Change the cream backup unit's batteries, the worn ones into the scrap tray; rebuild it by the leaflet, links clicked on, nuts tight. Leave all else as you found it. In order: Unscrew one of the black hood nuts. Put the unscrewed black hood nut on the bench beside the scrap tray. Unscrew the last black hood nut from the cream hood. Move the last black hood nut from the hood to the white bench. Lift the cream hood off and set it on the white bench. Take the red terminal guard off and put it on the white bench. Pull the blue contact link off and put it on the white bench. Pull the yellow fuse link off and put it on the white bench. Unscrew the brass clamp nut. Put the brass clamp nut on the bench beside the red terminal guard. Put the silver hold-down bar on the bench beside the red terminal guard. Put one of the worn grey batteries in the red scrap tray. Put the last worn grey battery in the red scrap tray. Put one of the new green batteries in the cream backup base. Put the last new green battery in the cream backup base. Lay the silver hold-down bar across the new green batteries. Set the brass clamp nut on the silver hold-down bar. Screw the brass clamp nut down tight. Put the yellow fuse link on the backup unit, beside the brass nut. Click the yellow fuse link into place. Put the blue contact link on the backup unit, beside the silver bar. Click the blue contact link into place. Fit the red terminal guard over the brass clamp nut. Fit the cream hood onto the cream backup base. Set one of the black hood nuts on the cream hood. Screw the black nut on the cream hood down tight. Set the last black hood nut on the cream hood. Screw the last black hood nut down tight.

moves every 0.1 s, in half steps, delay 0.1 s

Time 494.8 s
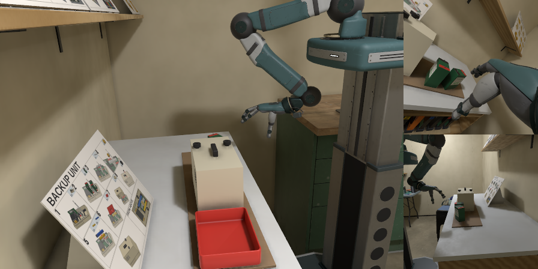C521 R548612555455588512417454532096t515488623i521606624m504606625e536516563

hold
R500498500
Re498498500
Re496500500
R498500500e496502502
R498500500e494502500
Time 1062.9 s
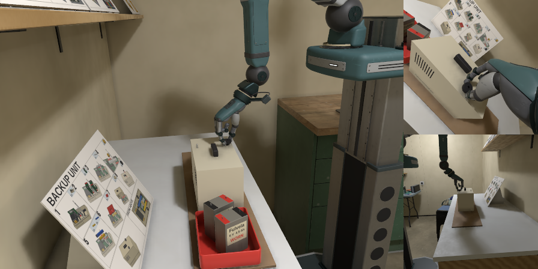C521 R516603503500600500404500472004t506534624i524562625m507545569e547463516

Rt512512496i495489496
Rt511513496i496488496
hold
Rt504500500i497501500
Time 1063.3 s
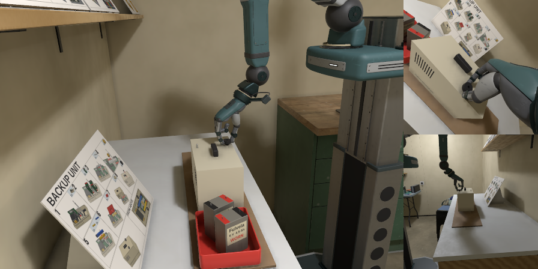C521 R516603503500600500404500472009t514531625i517565625m507545569e547463516

Rt503497499i499504500
Rt502496499i499504500
Rt497498500i503503500
Rt490500500i509500500
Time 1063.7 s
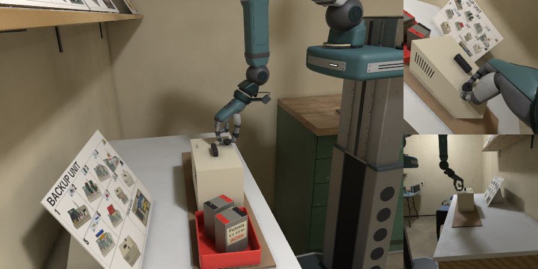C521 R516603503500600500404500472014t517528624i515569625m507545569e547463516

Rt485505500i514495500
Rt486508500i513493500
Rt493509500i506492500
Rt503511499i499490498
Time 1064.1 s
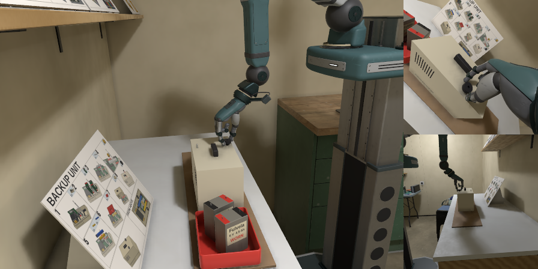C521 R516603503500600500404500472007t500532625i530564626m507545569e547463516

Rt510513498i494487496
Rt512508499i494490497
hold
Rt511508499i494490497
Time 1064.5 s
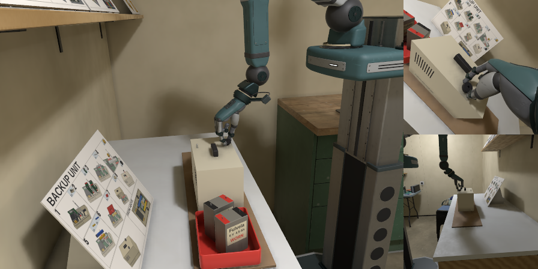C521 R516603503500600500404500472001t503537625i528561625m507545569e547463516

Rt512508498i494490496
Rt512509497i493490496
Rt513510496i493490495
Rt513512496i494489496
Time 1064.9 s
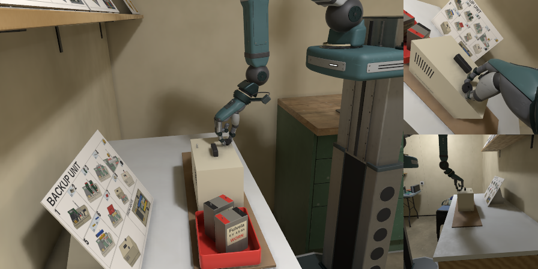C521 R516603503500600500404500472006t506533625i523564626m507545569e547463516

Rt512513496i495488496
Rt510514496
Rt504500500i497500500
Rt502498499i499502500
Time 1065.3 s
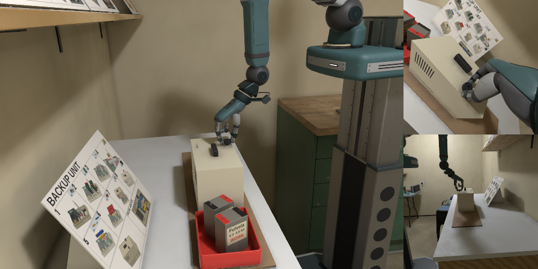C521 R516603503500600500404500472009t515532625i515566625m507545569e547463516

Rt501496499i499504500
Rt499497499i501503499
Rt493498500i507501500
Rt487503500i513497500
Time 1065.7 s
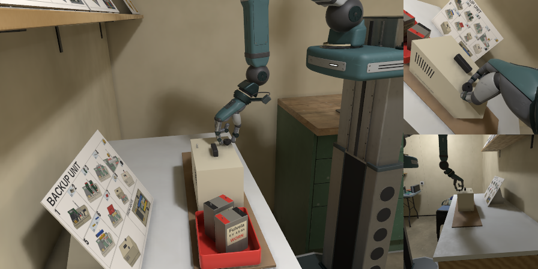C521 R516603503500600500404500472014t515528624i515570625m507545569e547463516

Rt485507500i514493500
Rt490508500i509492500
Rt499510500i501491499
Rt507512499i495489497
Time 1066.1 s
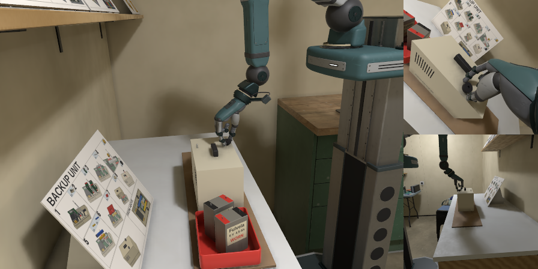C521 R516603503500600500404500472005t500534624i531563625m507545569e547463516

Rt510513498i493488496
Rt511507499i495491497
Ri495491497
Rt512507498i495491497
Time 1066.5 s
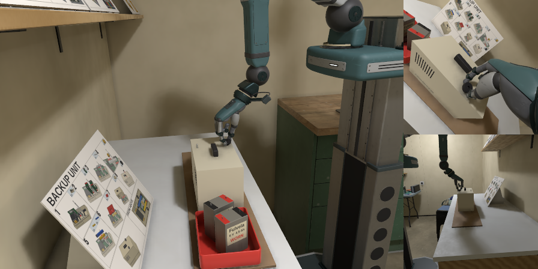C521 R516603503500600500404500472001t503537624i528561625m507545569e547463516

Rt512508497i494491496
Rt512509497i494490496
Rt512511496i494490496
Rt511512496i494489496
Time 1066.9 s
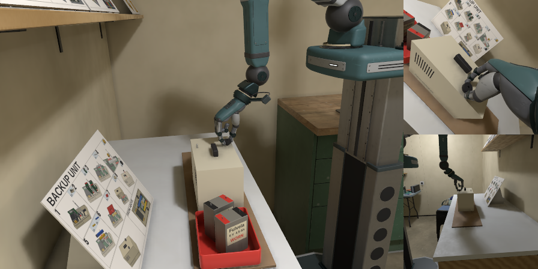C521 R516603503500600500404500472006t508533625i522563625m507545569e547463516

Rt510513495
Rt509514496
Rt503499500i498501500
Rt502496500i498505500
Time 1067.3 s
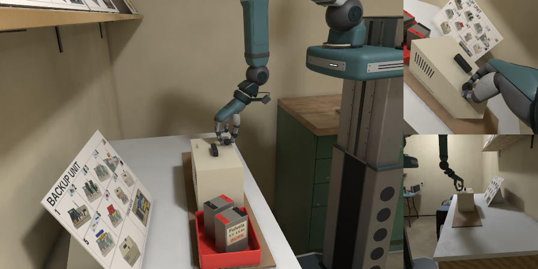C521 R516604503500600500404500472009t516531625i516565625m507545569e547463516

Ri499505500
Rt496498500i505503500
Rt489501500i511499500
Rt484505500i514494500
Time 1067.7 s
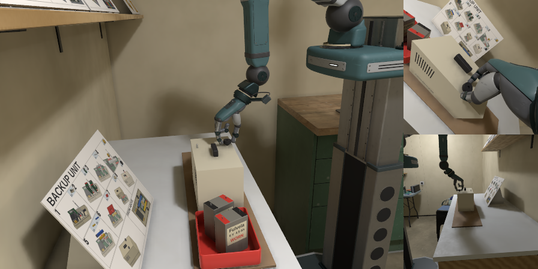C521 R516603503500600500404500472015t514528625i518570625m507545569e547463516

Rt487507500i512493500
Rt495509499i504492499
Rt505512499i498489498
Rt510513498i493487497
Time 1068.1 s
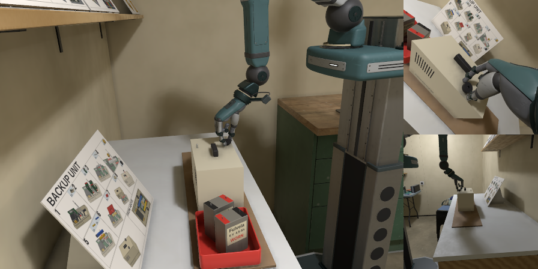C521 R516603503500600500404500472002t500536625i530561625m507545569e547463516

Rt511508499i494490497
Rt511507499
Ri495491497
Rt511508498i494491497
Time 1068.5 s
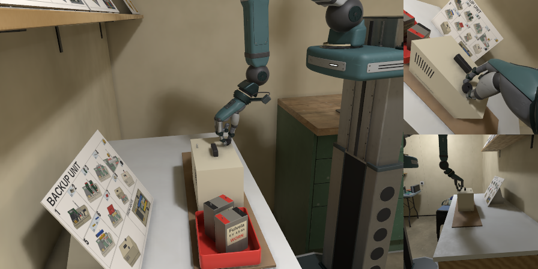C521 R516603503500600500404500472001t504536625i527560625m507545569e547463516

Rt512509497i493491496
Rt513510496i494490496
Rt513512496i494489496
Rt512513496i495488496
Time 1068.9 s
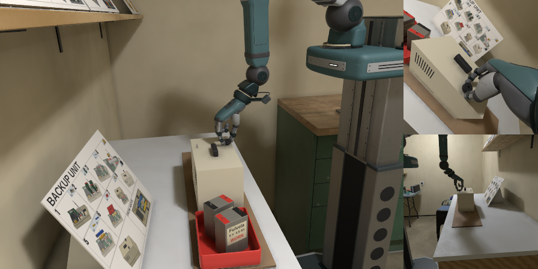C521 R516603503500600500404500472007t509532625i521564626m507545569e547463516

hold
Rt505501499i498500499
Rt503498499i499503500
Rt502496499i499504500
